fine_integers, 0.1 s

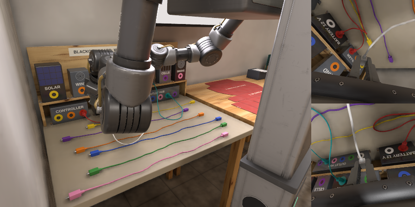R 524 -30 144, 47 -28 -84, 31 94 -14, 14. L 518 193 147, 52 -1 -85, -52 79 -33, 14. Base. Camera -193 505 437, 68 -63 -38, -67 -74 2
52436,-2997,14378,3571,25698,-2984,1381,51770,19345,14670,-8479,24754,-2487,1382,0,0,0

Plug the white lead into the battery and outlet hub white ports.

52907,-4855,12871,3363,25833,-2859,0,53079,16028,12809,-6647,24676,-3132,0,1,0,1
